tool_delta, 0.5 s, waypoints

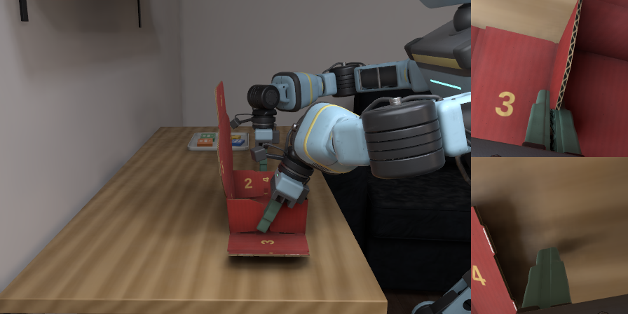R 77 380 1379, 0 100 -7, 4 7 100, 0. L 54 381 955, -46 89 2, 5 0 100, 2. Base. Camera 404, 0 24 97, 100 1 0

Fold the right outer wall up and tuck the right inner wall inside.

R498499498500500500501 L499500502500500500498
